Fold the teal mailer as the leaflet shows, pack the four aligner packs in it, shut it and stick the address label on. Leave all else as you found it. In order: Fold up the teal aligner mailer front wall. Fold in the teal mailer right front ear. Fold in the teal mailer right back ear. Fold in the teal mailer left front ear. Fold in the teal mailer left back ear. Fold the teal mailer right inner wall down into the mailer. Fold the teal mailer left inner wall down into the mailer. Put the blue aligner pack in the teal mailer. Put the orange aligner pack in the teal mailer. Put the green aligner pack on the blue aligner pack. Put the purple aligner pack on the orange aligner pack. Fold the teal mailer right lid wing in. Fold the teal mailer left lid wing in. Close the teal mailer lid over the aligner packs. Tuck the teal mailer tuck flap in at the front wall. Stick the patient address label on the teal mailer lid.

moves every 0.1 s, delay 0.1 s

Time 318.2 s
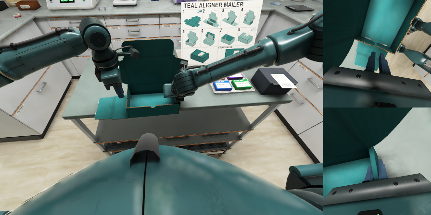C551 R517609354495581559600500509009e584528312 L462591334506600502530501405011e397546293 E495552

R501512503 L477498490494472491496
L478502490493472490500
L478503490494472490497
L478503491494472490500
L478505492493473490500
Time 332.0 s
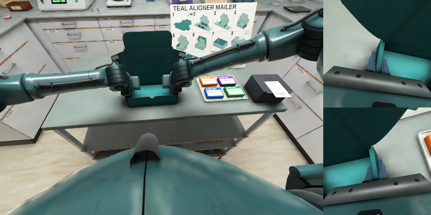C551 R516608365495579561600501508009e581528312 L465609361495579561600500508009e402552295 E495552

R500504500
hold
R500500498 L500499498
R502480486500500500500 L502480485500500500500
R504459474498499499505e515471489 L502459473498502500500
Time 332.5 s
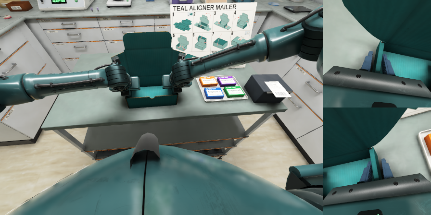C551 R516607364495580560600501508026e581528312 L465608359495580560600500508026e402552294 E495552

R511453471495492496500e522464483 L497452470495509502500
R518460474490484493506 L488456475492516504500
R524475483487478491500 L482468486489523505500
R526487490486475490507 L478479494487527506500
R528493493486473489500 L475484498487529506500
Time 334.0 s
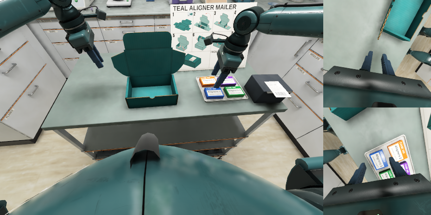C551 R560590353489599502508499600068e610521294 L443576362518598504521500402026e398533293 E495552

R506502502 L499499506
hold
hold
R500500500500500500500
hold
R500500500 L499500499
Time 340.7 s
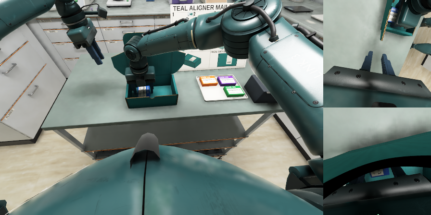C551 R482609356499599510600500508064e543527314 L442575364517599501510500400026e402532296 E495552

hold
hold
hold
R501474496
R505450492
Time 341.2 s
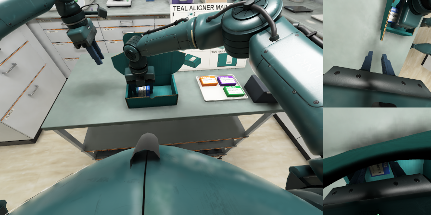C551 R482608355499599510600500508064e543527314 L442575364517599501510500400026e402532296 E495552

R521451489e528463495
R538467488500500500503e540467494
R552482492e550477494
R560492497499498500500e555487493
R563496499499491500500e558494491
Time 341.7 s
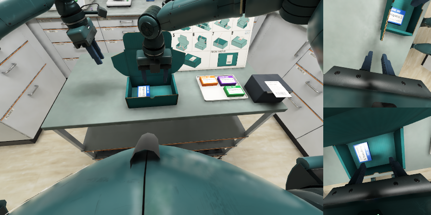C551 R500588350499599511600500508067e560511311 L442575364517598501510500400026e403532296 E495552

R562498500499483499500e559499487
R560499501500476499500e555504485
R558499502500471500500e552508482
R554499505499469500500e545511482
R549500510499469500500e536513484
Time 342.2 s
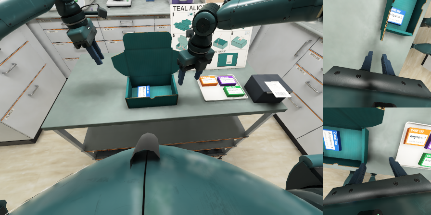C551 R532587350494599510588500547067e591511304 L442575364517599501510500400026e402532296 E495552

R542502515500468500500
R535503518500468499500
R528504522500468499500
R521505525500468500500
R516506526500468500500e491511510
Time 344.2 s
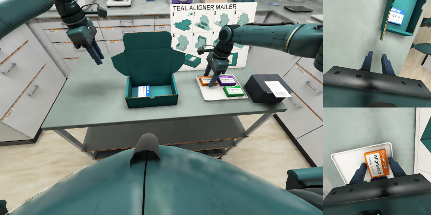C551 R561609374490599499491500600064e594534308 L442575364517599501510500400026e403532296 E495552

R500500500
R500500500500500500497
hold
R500500500500500500497
hold
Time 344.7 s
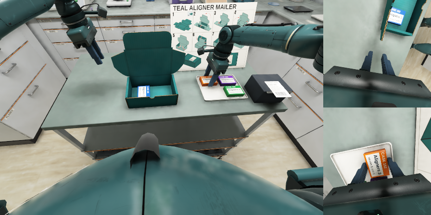C551 R561609374490599499491500600056e594534308 L442575364517599501510500400026e402532296 E495552

R500500500500500500497
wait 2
R499476499500501500500
R498453497500504500500
R494451489500512500500
R490464480500521500500e515476487
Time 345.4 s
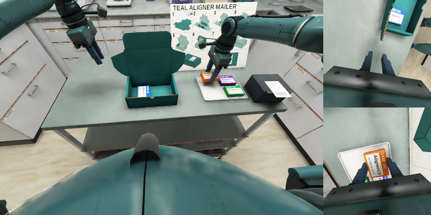C551 R560599373489599500494500600055e596530306 L442575364517599501510500400026e402532296 E495552

R488479476500527500500e514479487
R487490475500528500500e512484488
R485496474500529500500
R483497475500529500500
R480498477499529500500
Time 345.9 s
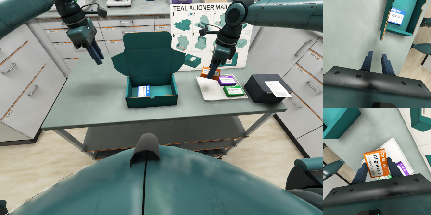C551 R553588361490599505540499592055e603519299 L442575364517598501510500400026e402532296 E495552

R476498479499529500500e493487501
R468498483500529500500
R461499487500529500500
R455501491499529500500
R451501494500529500500e459488516
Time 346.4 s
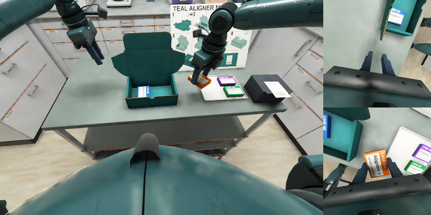C551 R538587351494599509582499558055e598514301 L442576364517599501510500400026e402532296 E495552

R448502497500529500500e452489516
R446502500500527500500e449494515
R445505504500520500500e447502515
R449508507500512500500e451508512
R468506505
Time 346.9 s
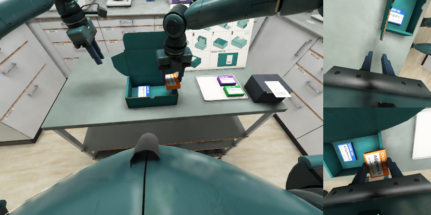C551 R510588350499599510599499513055e572510310 L442575364517599501510500400026e403532296 E495552

R489503502501501501500
R500500501
hold
hold
hold
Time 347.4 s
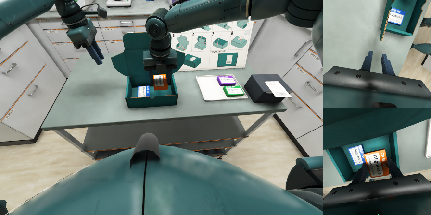C551 R501590352499599511600500508055e564512312 L442575364517599501510500400026e402532296 E495552

R501499501
hold
hold
hold
R499516509
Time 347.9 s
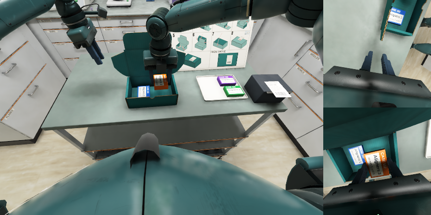C551 R501590352499599511600500508055e564512312 L442575364517599501510500400026e402532296 E495552

R499530516
R499533513
R499527506e492516505
R500524502e493513504
R500521501500500500509e496510502
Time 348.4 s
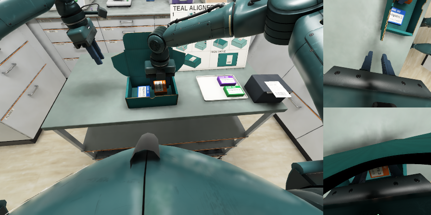C551 R501604357499599510600500508055e560521315 L442575364517599501510500400026e402532296 E495552

R500514500
R500506499
R500501500
R500500500
hold
hold
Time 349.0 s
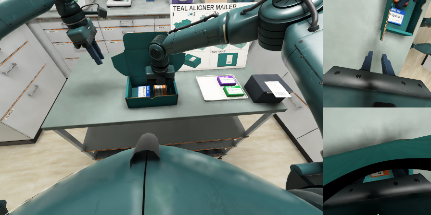C551 R501609357499599510600500508064e559524315 L442575364517599501510500400026e402532296 E495552

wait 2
R500475497
R503452492500500500503
R514450485e523466489
R528462481500498500500e533469486
R543478487499490500500e545482486
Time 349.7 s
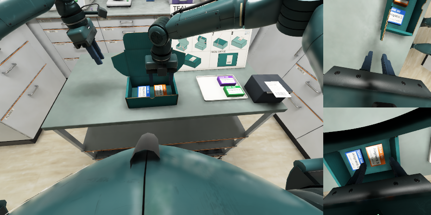C551 R503593354499599511600500508067e565514312 L442575364517598501510500400026e403532296 E495552

R554491494499481500500e554496485
R558498498499475500500e554504484
R556500500499471500500e550509482
R552501503500470500500e544512482
R550503505500470500500e538513482
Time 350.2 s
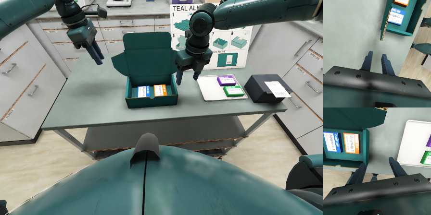C551 R531587350495599509590501543067e592511303 L442575364517599501510500400026e402532296 E495552

R549504505500470499500
R549505505500470499500
R548504506500469500500
R548504506499469500500
R547504506500470500500e517509486
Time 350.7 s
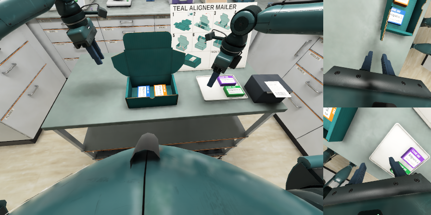C551 R558589352491599506553500585067e610519293 L442575364517598501510500400026e402532296 E495552

R548505506500470500500
R548504506500470500500
R545504505500471500500
R528502503500482499500
R509501501500494499500
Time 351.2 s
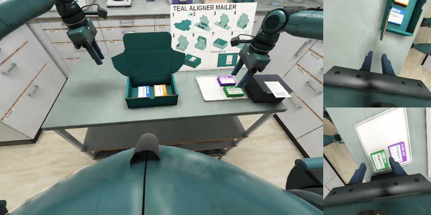C551 R584591355489599500500500600067e618526286 L442576364517599501510500400026e402532296 E495552

hold
hold
hold
hold
hold
R499500500
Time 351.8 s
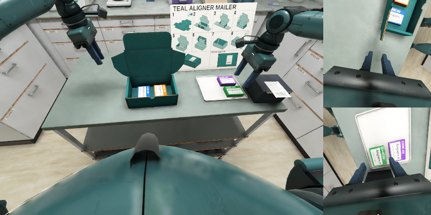C551 R586592355490599499494500600067e618526286 L442576364517599501510500400026e402532296 E495552

hold
hold
hold
R500521501e498504503
R500541502500501500500e497512506
R500541501e497513506
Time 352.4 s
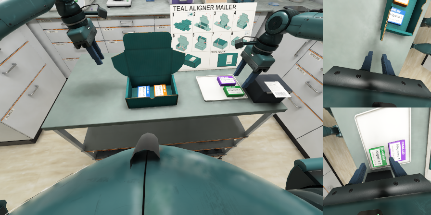C551 R586595355490599499494500600067e618526287 L442575364517599501510500400026e403532296 E495552

R500529501501501500497e498509504
R500515500e499504502
R500506500
R500501500500500500497
R500501500
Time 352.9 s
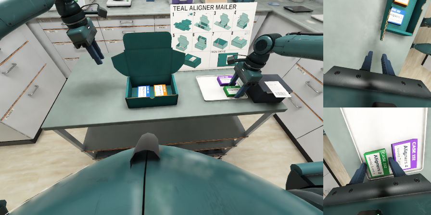C551 R586609356490599500496500600064e617531289 L442575364517599501510500400026e402532296 E495552

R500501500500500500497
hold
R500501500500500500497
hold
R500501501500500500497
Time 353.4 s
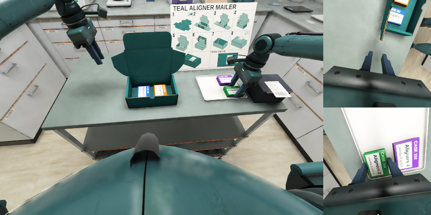C551 R586609355490599499496500600056e617531289 L442575364517599501510500400026e403532296 E495552

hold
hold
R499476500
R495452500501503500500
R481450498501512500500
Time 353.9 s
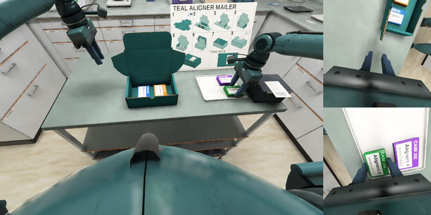C551 R586605355490599499496501600055e617529288 L442575364517599501510500400026e402532296 E495552

R466465495500521500500e494481502
R456481495500526500500
R452493495500529500500
R451498494500530500500
R451498494500530500500e479487516
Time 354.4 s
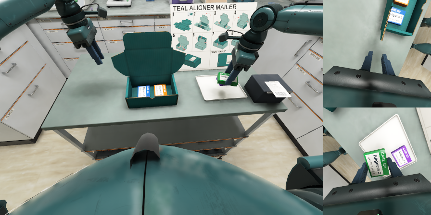C551 R568588353491599504534499594055e614521290 L442575364517599501510500400026e403532296 E495552

R452498493500530500500e475485517
R451498493500531500500e472485517
R451498494500531501500e469487518
R451498495500531501500e465487518
R448499496500530500500e459487518
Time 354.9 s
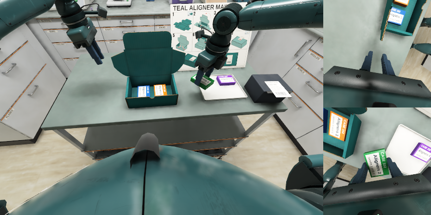C551 R541587350494599508579499561055e599514300 L442575364517599501510500400026e403532296 E495552

R446500498500530500500e453491518
R444501499500527500500e449495517
R442502500500522500500e447498514
R440503501501514500500e445503512
R441505501501507501500e446508509
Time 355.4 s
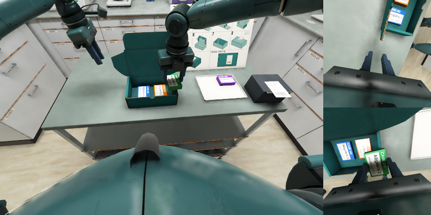C551 R510588350499600510599499515055e573509309 L442575364517599501510500400026e402532296 E495552

R441505501e447511505
R445505501e450513502
R466503500
hold
hold
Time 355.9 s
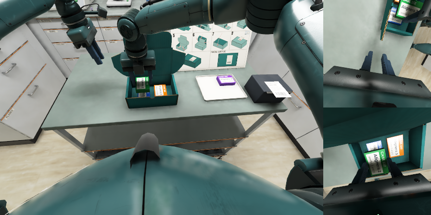C551 R482590350499599510600500508055e547515312 L442575364517598501510500400026e403532296 E495552

R501499501
hold
R500503501
R500516509
R499529516
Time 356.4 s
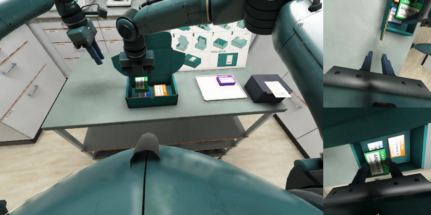C551 R482590351499599511600500508055e547515312 L442575364517599501510500400026e403532296 E495552

R499532513
R500527506500500500509
R500515502
R500506501
hold
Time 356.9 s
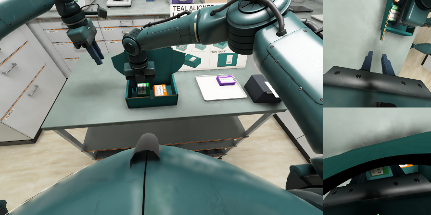C551 R482604356499599510600500508064e544525314 L442575364517599501510500400026e402532296 E495552

hold
hold
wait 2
R502477492e505480497
R507456485
R526460486
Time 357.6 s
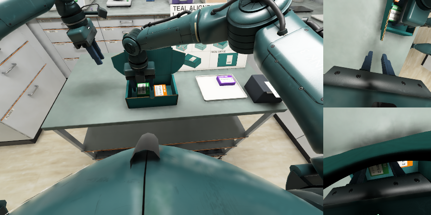C551 R482601354499599510600500508064e545522314 L442576364517599501510500400026e402532296 E495552

R545477491500500499503
R556489497499499500500e551482494
R559494499499497500500
R560497499499490500500
R559498500499482500500
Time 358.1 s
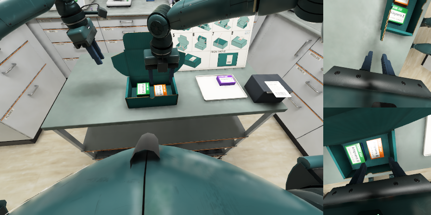C551 R505587350498599511599500510064e569509310 L442575364517598501510500400026e402532296 E495552

R558499502500476499500e552504485
R555500505500472499500e546506483
R551502511499471500500e538511485
R548503518499470500500e531515488
R547504522500470500500e524516491
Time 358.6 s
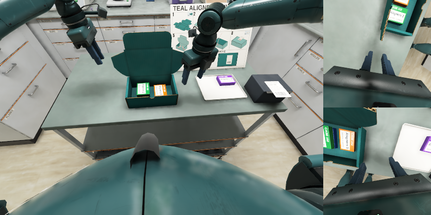C551 R536587352494599509585500552067e595513302 L442575364517598501510500400026e402532296 E495552

R545505522500470500500e518515493
R545505522500470500500e513513495
R546504524500469500500
R546504524500469499500
R545504523501470500500
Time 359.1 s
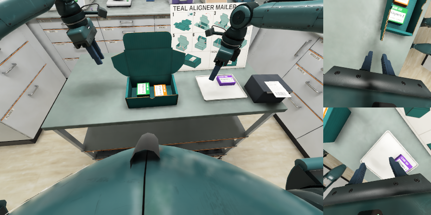C551 R562590364490599504544501590067e605521298 L442575364517598501510500400026e402532296 E495552

R545504523501470500500
R543504522500471500500
R526502513500482500500
R508501504501494499500
R500499501501499499500
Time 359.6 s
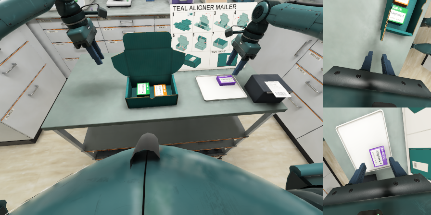C551 R583592374488599499496501600067e603529301 L442575364517599501510500400026e402532296 E495552

hold
hold
R498522501500499500500e497507503
R498542502e494515506
R499543501500499500500
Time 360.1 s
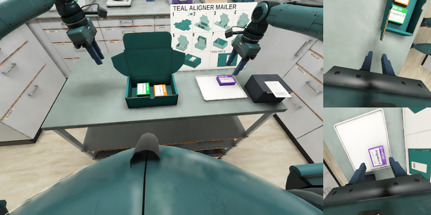C551 R583595375489599500495500600067e603530302 L442575364517599501510500400026e403532296 E495552

R500530500500499500497
R500515500
R500505500
R500501500501500500497
R500500500
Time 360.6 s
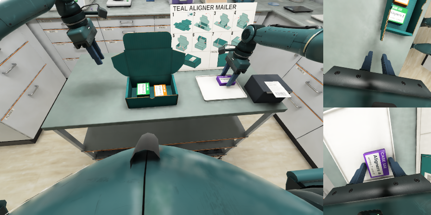C551 R583609375489599499494500600064e601536304 L442575364517599501510500400026e402532296 E495552

R500500500500501500497
hold
R500500500500500500497
hold
R500500500500500500497
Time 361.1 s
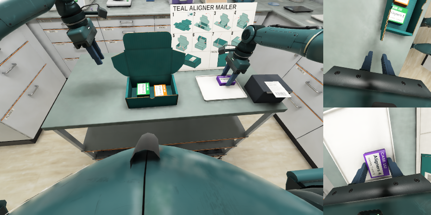C551 R583609375489599500494500600056e601536303 L442575364517599501510500400026e402532296 E495552

hold
hold
R499475500
R496453498500502500500
R485452492500510500500e507473492
R471465485500519500500e507475491
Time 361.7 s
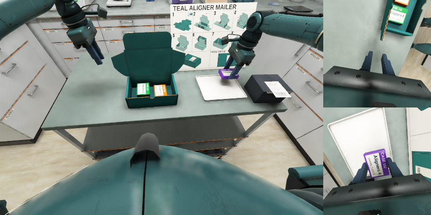C551 R582596374489599500498499600055e603532302 L442575364517599501510500400026e402532296 E495552

R462480481500525499500e506480491
R459492478500528500500e503486495
R457497477499529500500e498487498
R457498478499529500500e494488501
R455498478500529500500e491486502
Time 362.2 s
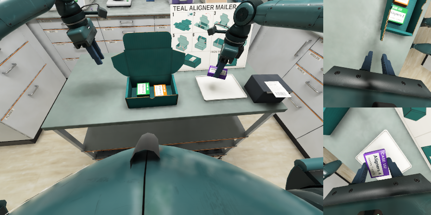C551 R560588363491599505545500589055e605521298 L442575364517599501510500400026e402532296 E495552

R457498478500529500500
R456498477500530500500
R456498479500530501500
R454498483500529500500e471485511
R451499488500529500500e461485514
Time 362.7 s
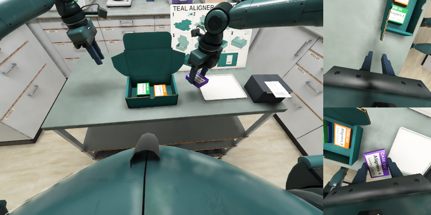C551 R536587352495599509585500553055e597514302 L442575364517599501510500400026e402532296 E495552

R448501493500529500500e455490515
R446502499500527501500e450495515
R445506504500520501500e447502515
R449509507500512500500e450508512
R468507505
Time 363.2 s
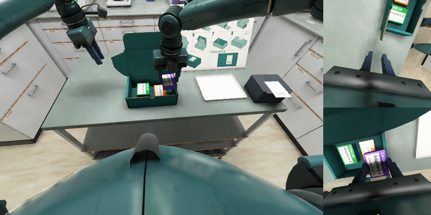C551 R507589351499599510599500511055e572510310 L442575364517599501510500400026e403532296 E495552

R489502502
hold
hold
hold
hold
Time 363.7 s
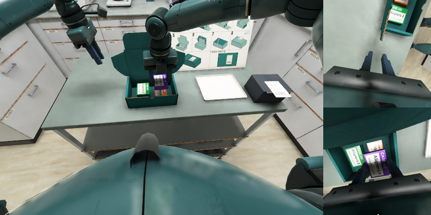C551 R501590352500599510600500509055e563512312 L442575364517599501510500400026e402532296 E495552

R501500501
hold
hold
hold
R499516508
R498531516
